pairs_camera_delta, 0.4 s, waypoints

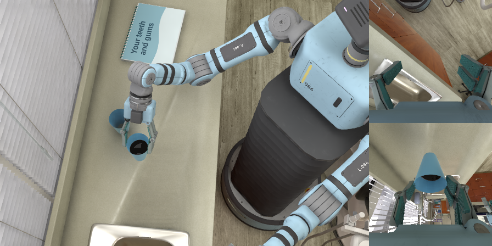R -141 62 1231, -11 84 53, 98 17 -7, 68. L 173 414 1141, -1 41 91, 64 70 -31, 120. Camera 1342, 1 -41 -91

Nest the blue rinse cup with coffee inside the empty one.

R: position x=-50 y=-77 z=+23 rotation rx=+0.2 ry=+0.1 rz=+0.3 grip=-1 | L: position x=+0 y=+0 z=+0
